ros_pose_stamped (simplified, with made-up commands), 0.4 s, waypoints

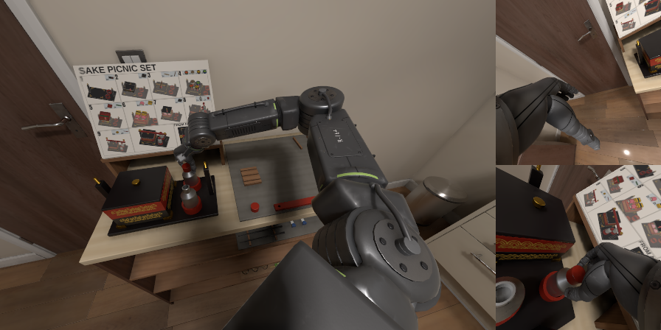R 564 -181 931, 1 2 -100, 97 26 1, 26, tips 11 12 105, 12 64 105, 5 36 56, -9 35 50, -19 34 45. L 428 342 1163, 0 0 -100, -100 0 0, 81, tips 13 10 103, 18 -89 104, 3 -90 105, -11 -90 102, -24 -88 86. Base. Head -42 43. Camera 114 -56 1329, 54 -50 -68, -67 -74 0
right_pose: {position: {x: 0.5639, y: -0.1815, z: 0.9306}, orientation: {x: -0.608, y: -0.794, z: -0.008, w: 0.002}}
right_gripper: {position: 0.0258}
right_thumb: {thumb_x: 0.0114, thumb_y: 0.0120, thumb_z: 0.1045}
right_index: {index_x: 0.0124, index_y: 0.0643, index_z: 0.1052}
right_middle: {middle_x: 0.0055, middle_y: 0.0365, middle_z: 0.0562}
right_ring: {ring_x: -0.0087, ring_y: 0.0350, ring_z: 0.0495}
right_little: {little_x: -0.0185, little_y: 0.0342, little_z: 0.0451}
left_pose: {position: {x: 0.4279, y: 0.3420, z: 1.1628}, orientation: {x: 0.707, y: -0.707, z: 0.000, w: 0.001}}
left_gripper: {position: 0.0806}
left_thumb: {thumb_x: 0.0127, thumb_y: 0.0104, thumb_z: 0.1033}
left_index: {index_x: 0.0177, index_y: -0.0890, index_z: 0.1043}
left_middle: {middle_x: 0.0033, middle_y: -0.0895, middle_z: 0.1052}
left_ring: {ring_x: -0.0105, ring_y: -0.0901, ring_z: 0.1021}
left_little: {little_x: -0.0236, little_y: -0.0879, little_z: 0.0857}
base: {forward: 0.0000, left: 0.0000, turn_left: 0.000}
head: {pan: -0.739, tilt: 0.744}

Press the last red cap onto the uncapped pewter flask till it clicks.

right_pose: {position: {x: 0.5513, y: -0.2275, z: 0.9639}, orientation: {x: -0.546, y: -0.837, z: -0.007, w: 0.002}}
right_gripper: {position: 0.0267}
right_thumb: {thumb_x: 0.0126, thumb_y: 0.0118, thumb_z: 0.1045}
right_index: {index_x: 0.0124, index_y: 0.0663, index_z: 0.1051}
right_middle: {middle_x: 0.0055, middle_y: 0.0364, middle_z: 0.0616}
right_ring: {ring_x: -0.0087, ring_y: 0.0351, ring_z: 0.0542}
right_little: {little_x: -0.0181, little_y: 0.0334, little_z: 0.0479}
left_pose: {position: {x: 0.4287, y: 0.3424, z: 1.1623}, orientation: {x: 0.707, y: -0.707, z: -0.001, w: 0.001}}
head: {pan: -0.738, tilt: 0.744}
